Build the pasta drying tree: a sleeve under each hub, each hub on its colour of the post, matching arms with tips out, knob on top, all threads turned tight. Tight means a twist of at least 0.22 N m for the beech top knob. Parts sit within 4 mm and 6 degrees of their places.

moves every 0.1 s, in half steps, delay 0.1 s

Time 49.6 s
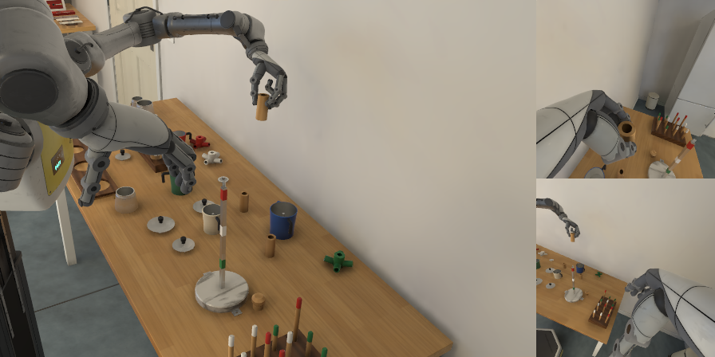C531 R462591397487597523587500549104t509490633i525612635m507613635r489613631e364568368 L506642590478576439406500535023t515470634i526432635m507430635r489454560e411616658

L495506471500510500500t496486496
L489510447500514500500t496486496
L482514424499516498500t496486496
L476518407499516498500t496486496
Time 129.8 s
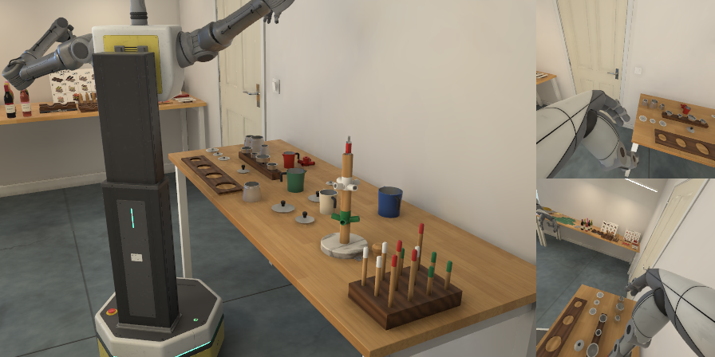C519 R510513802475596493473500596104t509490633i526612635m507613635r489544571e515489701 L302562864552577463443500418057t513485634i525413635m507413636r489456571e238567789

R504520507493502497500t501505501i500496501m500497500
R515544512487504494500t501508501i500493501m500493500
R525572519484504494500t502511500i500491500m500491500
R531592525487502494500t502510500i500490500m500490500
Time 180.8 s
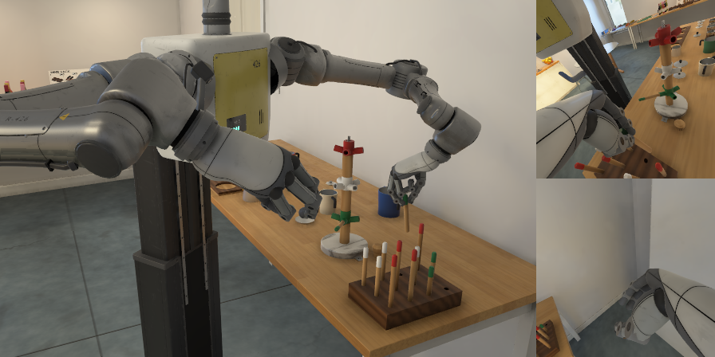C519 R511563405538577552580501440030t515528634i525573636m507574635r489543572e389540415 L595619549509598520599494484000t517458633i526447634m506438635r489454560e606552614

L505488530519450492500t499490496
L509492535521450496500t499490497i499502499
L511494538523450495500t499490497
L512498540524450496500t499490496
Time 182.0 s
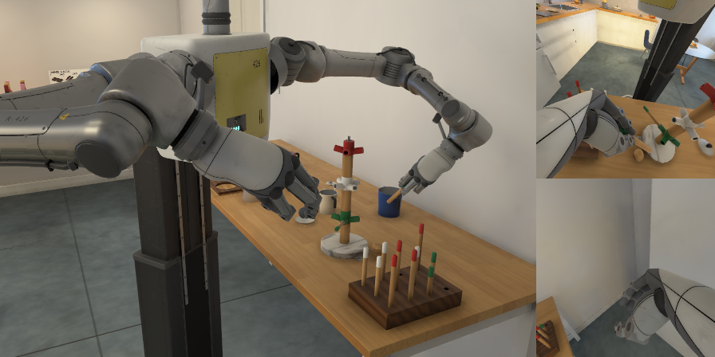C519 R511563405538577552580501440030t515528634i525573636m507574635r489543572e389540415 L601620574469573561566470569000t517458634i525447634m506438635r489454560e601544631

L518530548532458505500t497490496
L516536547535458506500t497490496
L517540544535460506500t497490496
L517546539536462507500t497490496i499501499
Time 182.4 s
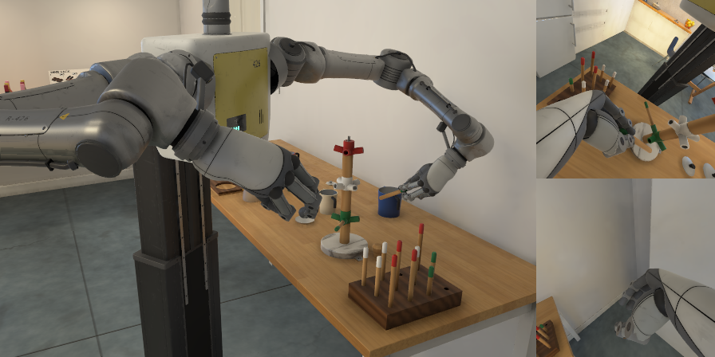C519 R511563405538577552580501440030t515528634i525573636m507574635r489543572e389540415 L604626584446556563544455577000t517458633i525447634m506438635r489454560e599546633

L516550535536462507500t497490496
L514554532539462508500t497490497i499501500e506536472
L512558528539464508500t497490497e507540464
L508562523540466510500t496490497
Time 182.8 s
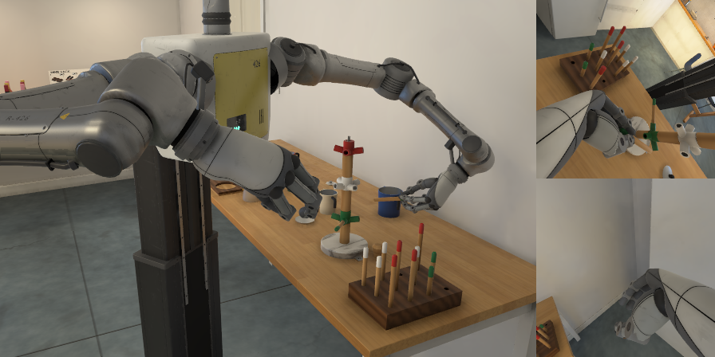C519 R511563405538577552580501440030t515528634i525573636m507574635r489543572e389540415 L606636591426535558526436572000t517458633i525446635m506438635r489454560e600553630

L505564518540468510500t496490496
L501566512541470511500t496490496m500509495
L496564508541470511500t496490496
L489556505538474511500t496490496
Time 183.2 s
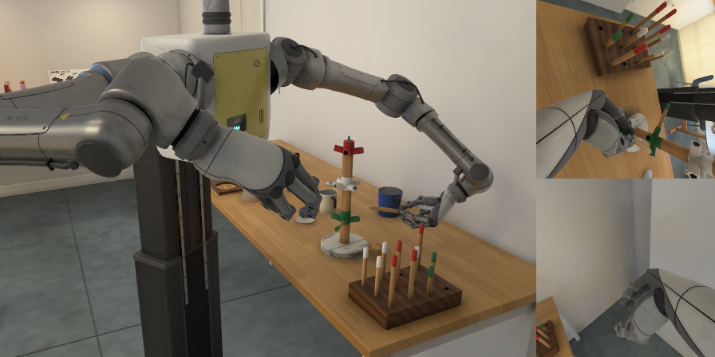C519 R511563405538577552580501440030t515528634i525573636m507574635r489543572e389540415 L607649593412512545518419556000t517458633i525446635m507438635r489454560e601565620

L484544505533478510500t496490497
L485528503522484507500t496490497
L486516504515490504500t496490497
Lt495490497
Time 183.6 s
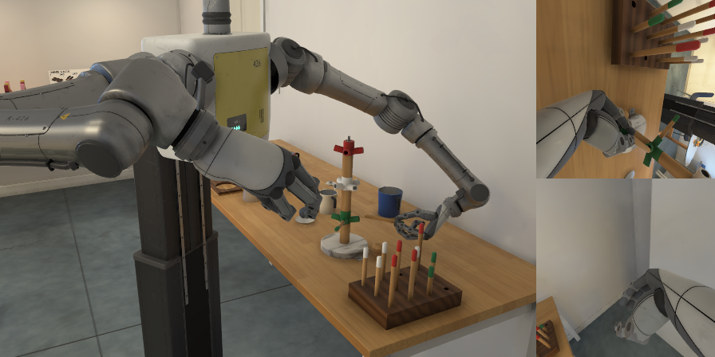C519 R511563405538577552580501440030t515528634i525573636m507574635r489543572e389540415 L604657594405498532516410541000t517458633i525446635m507438635r489454560e599575612

Lt495490496
Lt495490496
Lt495490496
Lt495490497i500501500
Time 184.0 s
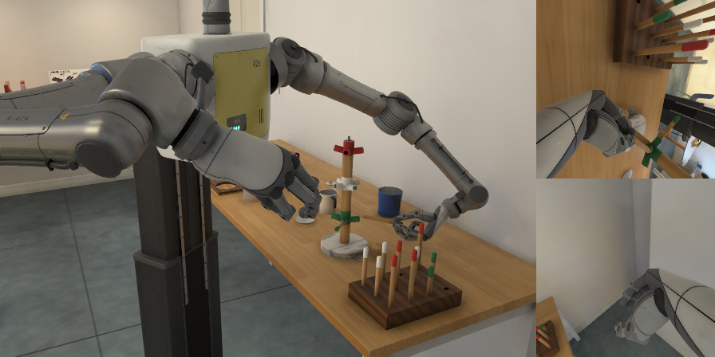C519 R511563405538577552580501440030t515528634i525573636m507574635r489543572e389540415 L603657594405497531516410539000t517458633i525446635m507438635r489454560e599576612

Lt495490497
Lt495490496
Lt495490496m499511495
Lt494490496m499510495
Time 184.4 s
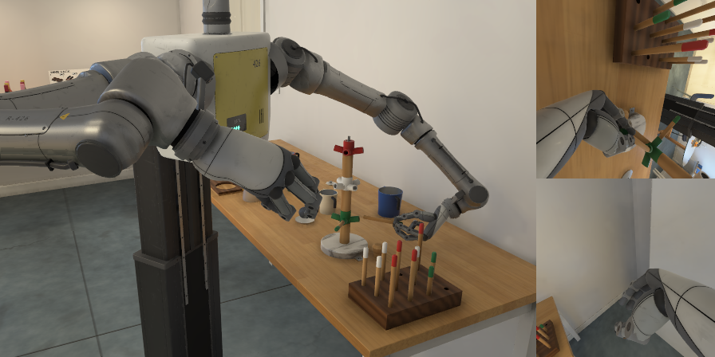C519 R511563405538577552580501440030t515528634i525573636m507574635r489543572e389540415 L604657594405497531516410539000t517459633i525446635m507438635r489454560e599576612

Lt494490497m499511495
Lt494490497
Lt494490496
Lt502491497m500506497r500502501
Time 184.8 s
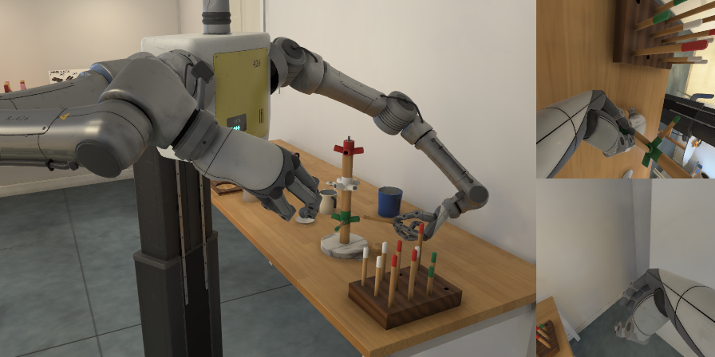C519 R511563405538577552580501440030t515528634i525573636m507574635r489543572e389540415 L604657594405497531516410539000t517459634i525446635m506439635r489454560e599576612

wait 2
Lr500502501
hold
Lm500505497
hold
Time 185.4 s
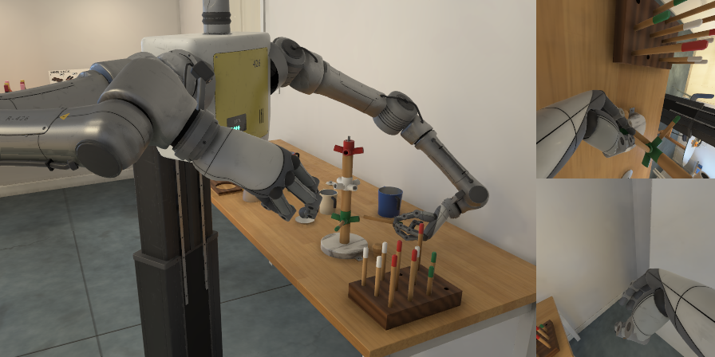C519 R511563405538577552580501440030t515528634i525573636m507574635r489543572e389540415 L604657594405497531516410539000t517458633i525446635m506438635r489457562e599576612

hold
hold
hold
L487500502498500494500
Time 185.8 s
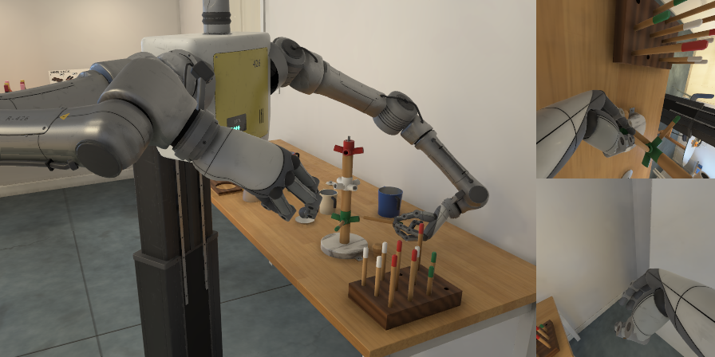C519 R511563405538577552580501440030t515528634i525573636m507574635r489543572e389540415 L604657594405497531516410539000t517458633i525446635m506437635r489457562e599576612

L478502503496498491500
L477502505
L484502505
L491502504499500498500e501492502
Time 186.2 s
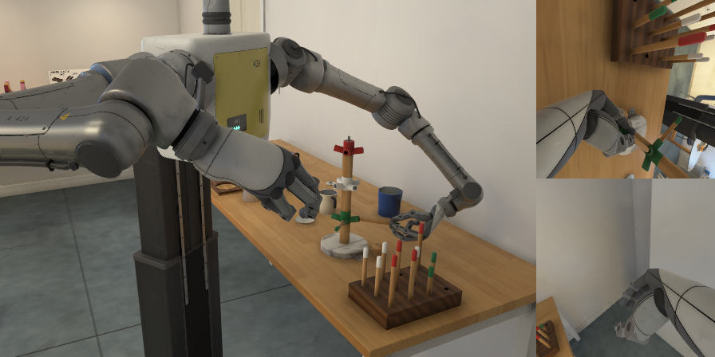C519 R511563405538577552580501440030t515528634i525573636m507574635r489543572e389540415 L600658594405501531512410541000t517458633i525446635m506437635r489457562e598573618

L492498503498500494500
L492484503493502483500
L491472504491502475500
L486466504488502472500
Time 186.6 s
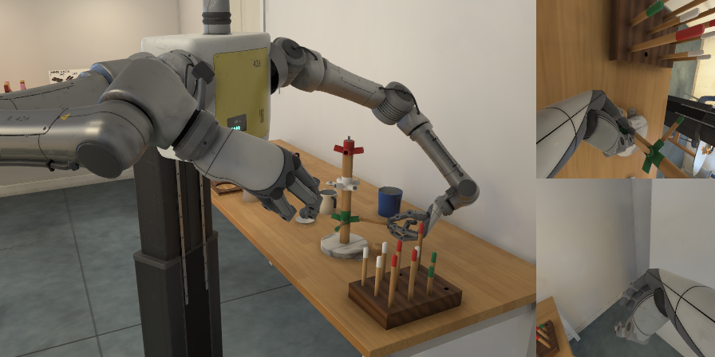C519 R511563405538577552580501440030t515528634i525573636m507574635r489543572e389540415 L599657594405506532508410542000t517458633i525446635m506437635r489457562e599568622

L486470504491502475500
L491482504
hold
hold
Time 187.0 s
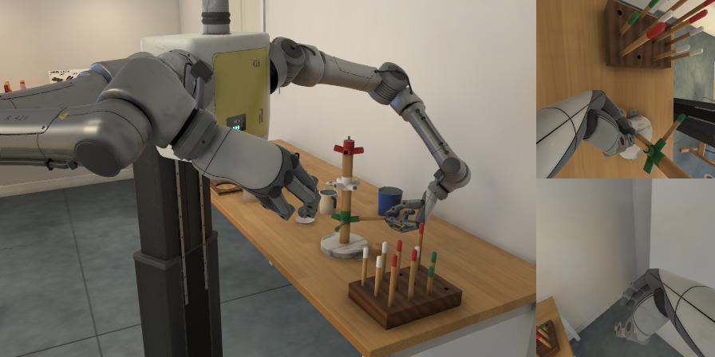C519 R511563405538577552580500440030t515528634i525573636m507574635r489543572e389540415 L597653595408524532494412547000t517458633i525445635m506437635r489457562e597557633

L500498500
L497498502499500498500
L487498509499498498500
L476500514499496498500
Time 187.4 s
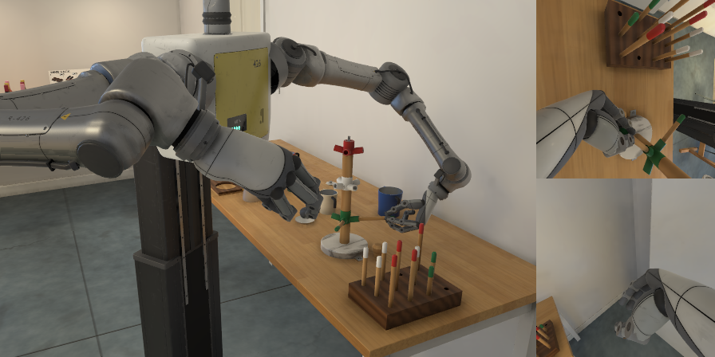C519 R511563405538577552580501440030t515528634i525573636m507574635r489543572e389540415 L597653595408524532494412548000t517458633i525445635m506437635r489457562e597557634

L474502512
L479502509
L489502505
hold
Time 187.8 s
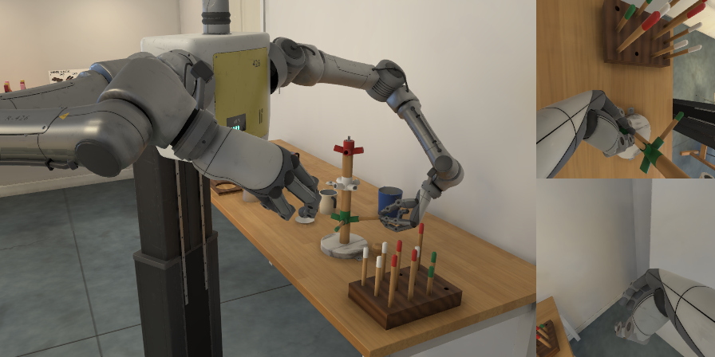C519 R511563405538577552580501440030t515528634i525573636m507574635r489543572e389540415 L593653596408525531492413548000t517458633i525446635m506437634r489457562e595556637

hold
hold
Lt501494498m500505498r500501501
Lt500498500i500501500m500502500r500501500
Lt500501500i500499500m500499500r500499500
